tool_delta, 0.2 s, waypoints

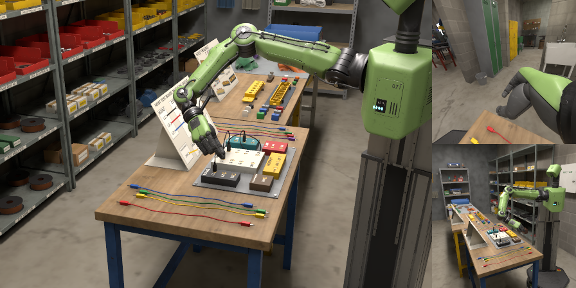R 24 634 1400, 61 78 -16, -12 -12 -99, 13, tips 15 27 124, 15 67 125, 6 43 74, -10 41 66. Base. Camera 1676, 0 40 92, 100 -1 0

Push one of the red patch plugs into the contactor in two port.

R484497518500501500501t500500500i500500500m500500500r500500500 B500500500
